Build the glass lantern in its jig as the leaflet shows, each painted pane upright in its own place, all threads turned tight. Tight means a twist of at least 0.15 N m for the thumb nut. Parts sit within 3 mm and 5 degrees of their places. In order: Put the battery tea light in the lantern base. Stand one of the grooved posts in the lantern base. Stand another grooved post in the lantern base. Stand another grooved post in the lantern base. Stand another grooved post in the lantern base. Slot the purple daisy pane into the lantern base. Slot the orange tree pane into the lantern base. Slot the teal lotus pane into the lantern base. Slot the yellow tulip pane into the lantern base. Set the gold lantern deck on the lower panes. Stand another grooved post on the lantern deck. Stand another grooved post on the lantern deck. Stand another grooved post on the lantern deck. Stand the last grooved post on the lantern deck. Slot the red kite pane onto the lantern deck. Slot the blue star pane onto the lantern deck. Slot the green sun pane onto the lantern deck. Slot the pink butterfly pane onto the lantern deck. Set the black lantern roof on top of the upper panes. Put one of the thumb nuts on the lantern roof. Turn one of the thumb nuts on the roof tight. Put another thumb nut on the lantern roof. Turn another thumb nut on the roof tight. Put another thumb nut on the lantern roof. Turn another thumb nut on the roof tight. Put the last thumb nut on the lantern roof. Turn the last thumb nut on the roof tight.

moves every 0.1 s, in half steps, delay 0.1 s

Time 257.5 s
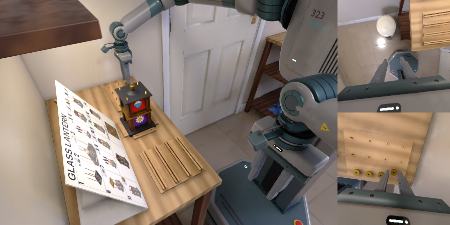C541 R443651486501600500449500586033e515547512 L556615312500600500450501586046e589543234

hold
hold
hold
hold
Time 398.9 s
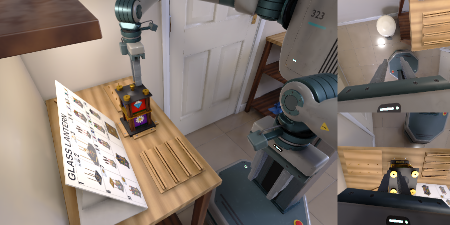C541 R469612423500600500519500402024e504536500 L556615312500600500450501586046e589543235

R504498498500642500500
R504498498500642500500
R502498498500644500500e498496498
R502498498500644500500
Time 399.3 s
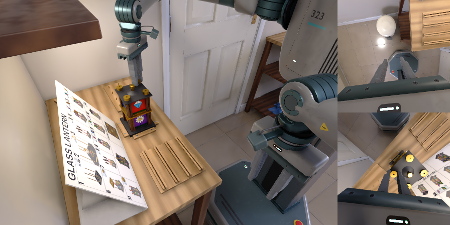C541 R469612423500600500440500420024e504536500 L556615312500600500450501586046e589543235

R502498498500644500500
R502498498500642502500
R502498498500642502500e498498498
R502498498500642502500
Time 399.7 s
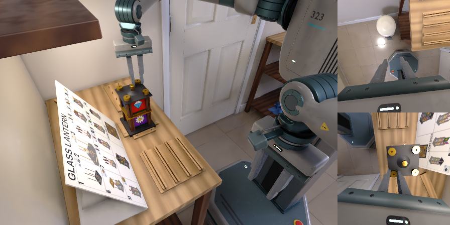C541 R469612423500600500401500490024e504536500 L556615312500600500450501586046e589543235

R502498498498644502500
R502498498498644502500
R502498498500642502500e498498498
R502498498500642500500
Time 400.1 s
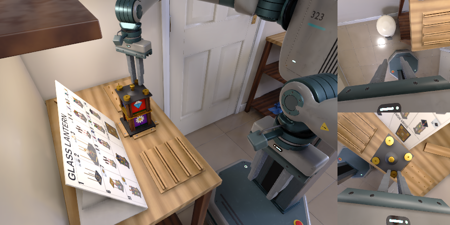C541 R469612423500600500425500567024e504536500 L556615312500600500450501586046e589543235

R502498498500642500500
R502498498500644500500
R502498498500644500500e496498496
R502498498500642500500
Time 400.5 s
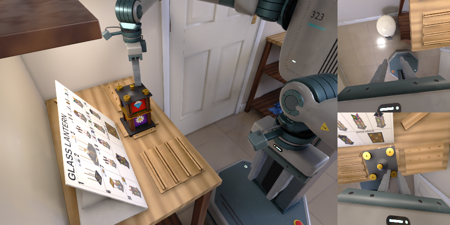C541 R469612423500600500499500600024e504536500 L556615312500600500450501586046e589543235

R502498498500642500500
R502498498498642500500
R502498498498644500500e498498498 Le500504500
R502498500498644500500
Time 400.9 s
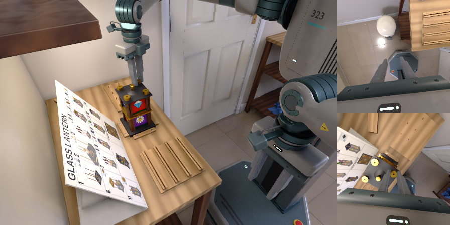C541 R469612423500600500573500569024e504536500 L556615312500600500450501586046e589543235

R502498500500644500500
R502498500500634502500
R502498500500596502500
R502498500500552502500
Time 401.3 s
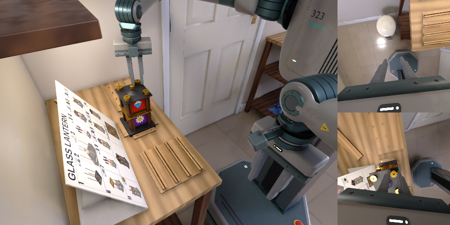C541 R469612423500600500600500500024e504537500 L556615312500600500450501586046e589543235

hold
hold
hold
hold
R502498500500454500510e498494498
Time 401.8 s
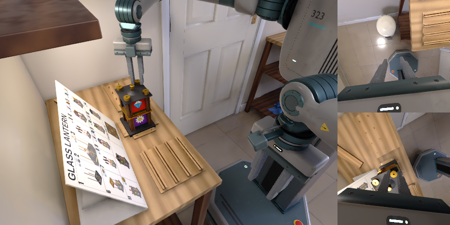C541 R469612423500600500600500491024e504537500 L556615312500600500450500586046e589543235

R502498500500408500508
R502498498500374502500
R502498498500362502500
R502498498500358502500e497498494
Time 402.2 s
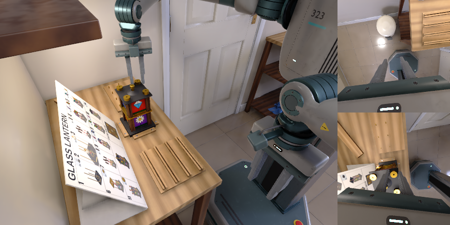C541 R469612423500600500591500541032e504536500 L556615312500600500450501586046e589543235

R504498500502358500500
R504498498502358500500
R504498498502358500500
R502498498500358500500e498498498
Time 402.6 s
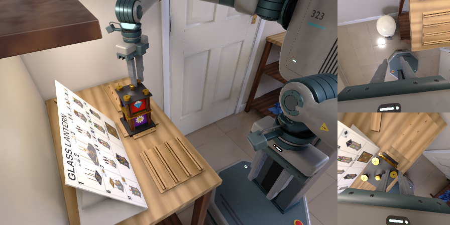C541 R469612423500600500532500595032e504536500 L556615312500600500450501586046e589543235

R502498500500358500500
R502496500500358500500
R502496500502356500500
R502496500502356500500e496498496
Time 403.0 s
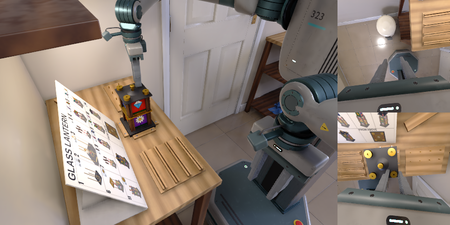C541 R469612423500600500452500588032e504536500 L556615312500600500450501586046e589543235

R502498498500358502500
R504498498500358500500
R504498500500358500500e498498498
R504498500500356500500
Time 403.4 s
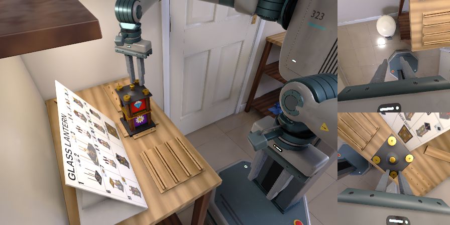C541 R469612423500600500403500524032e504536500 L556615312500600500450500586046e589543235

R502498500500358502500
R502498498500358502500
R502498498500358502500e497496494
R502498498502358500500
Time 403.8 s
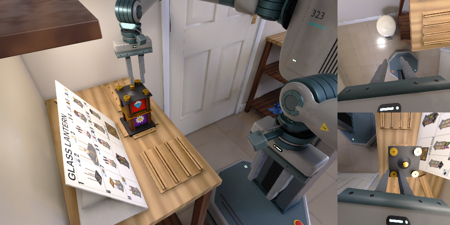C541 R469612423500600500417500445032e504536500 L556615312500600500450500586046e589543235

R502496500502356500500
R502496500500356500500
R502496500500358500500
R502498500500358502500e500498500
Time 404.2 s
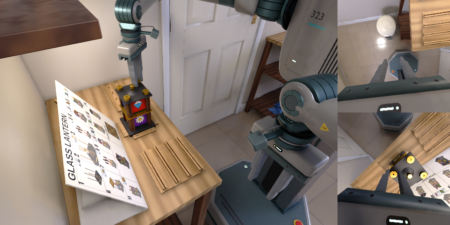C541 R468612423500600500485500401032e504537500 L556615312500600500450500586046e589543235

R504498500500358502500
R504498498500358500500
R504496498500364500500
R502498498500402500500
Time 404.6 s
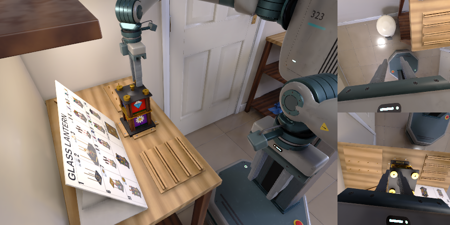C541 R469612423500600500562500422032e504536500 L556615312500600500450500586046e589543235

hold
hold
hold
hold
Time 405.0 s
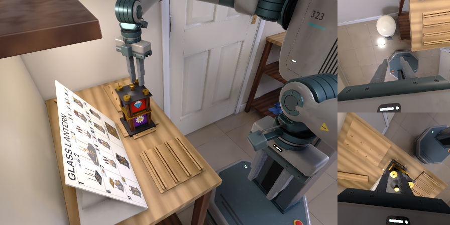C541 R469612423500600500584500446032e504537500 L556615312500600500450501586046e589543235

hold
R504498500500546500482e497490494
R504498500500592500500
R502496498500626500500
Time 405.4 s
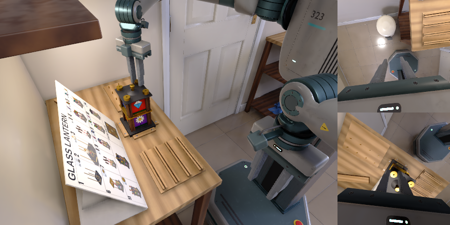C541 R469612423500600500571500429023e504536500 L556615312500600500450501586046e589543235

R502496498500638500500
R502496498500642500500
R502496498500642500500e496500496
R502496498500642500500
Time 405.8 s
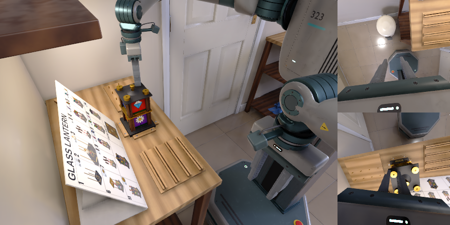C541 R469612423500600500498500400022e504537500 L556615312500600500450501586046e589543235

R502496498500642500500
R502496498500644500500e496500496
R502496498500644500500
R502496498500642500500
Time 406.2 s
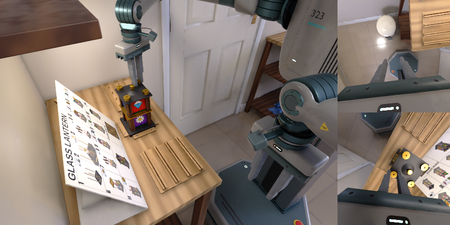C541 R469612423500600500425500434022e504536500 L556615312500600500450501586046e589543235

R502496498500642500500e498498498
R502496498500642500500
R502498498500642500500
R502498498500644500500e498494498
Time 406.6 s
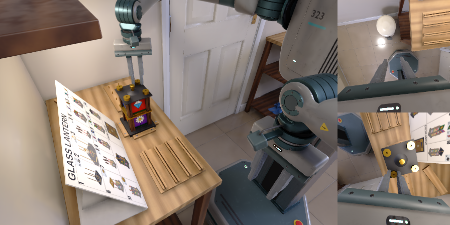C541 R469612423500600500400500500022e504536500 L556615312500600500450501586046e589543235

R502498498500644500500
R502498498500644500500
R502498498500642502500
R502498498500642502500
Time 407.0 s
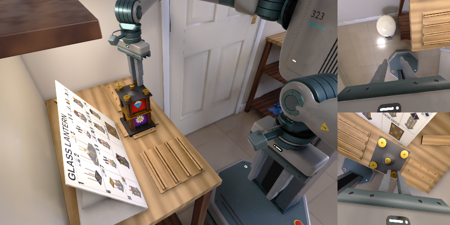C541 R469612423500600500441500581022e504536500 L556615312500600500450501586046e589543235

R502498498500642502500e498498498
R502498498500642502500
R502498498500642500500
R502498498498642500500
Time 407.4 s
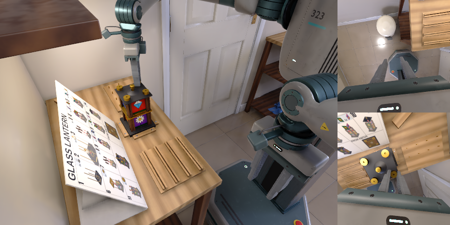C541 R469612423500600501519499598022e504536500 L556615312500600500450501586046e589543235

R502498498498644500500e500498500
R502498498498644502500
R502498498500644502500
R502498498500642502500
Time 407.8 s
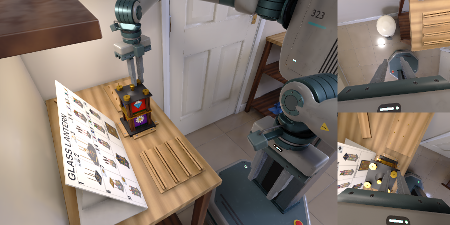C541 R469612423500600500585500552022e504536500 L556615312500600500450501586046e589543235

R502498498500634502500e498500498
R502498498500596502500
R502498498500552502500
R502498498500520502500
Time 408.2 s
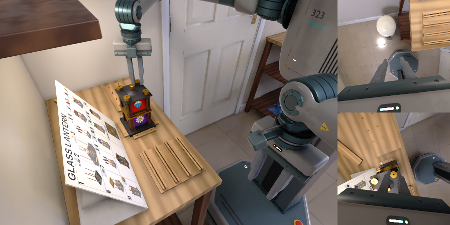C541 R469612423500600500600500494022e504536500 L556615312500600500450501586046e589543235

hold
hold
hold
R502498498500454502510
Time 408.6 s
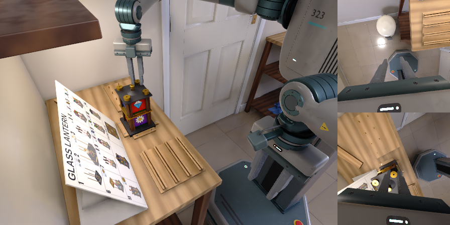C541 R469612423500600500600500491022e504536500 L556615312500600500450501586046e589543235

R502498498500408502500
R502498500500374500500e498498498 Le500502500
R502498500500362500500
R502496500500358500500
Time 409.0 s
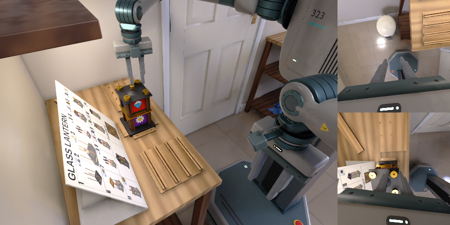C541 R468613423500600500591500541032e504536500 L556615312500600500450500586046e589543235

R504496500500358500500
R504498500502358500500e498498498
R504498500502358500500
R502498498500356500500
